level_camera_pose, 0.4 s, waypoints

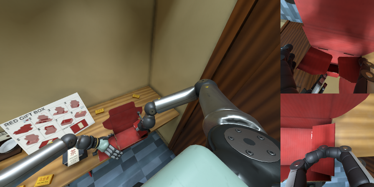R 13 687 397, -15 91 39, 83 -10 55, 28, tips 0 -19 145, 23 -22 97, 0 26 147, -23 30 145. L -173 737 285, 64 73 23, -48 14 87, 126, tips 0 86 138, 23 -85 140, 0 -85 140, -23 -85 140. Base. Camera 1548, 0 66 75, 100 0 0
R503672349485591539583490555028t500500500i500500500m500500500r500500500 L457684321564573523452514587126t500500500i500500500m500500500r500500500 B500500500

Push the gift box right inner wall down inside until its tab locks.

R503672349486591539583490554036t500492493r500498501 L457684321564574523452514587126t500500501
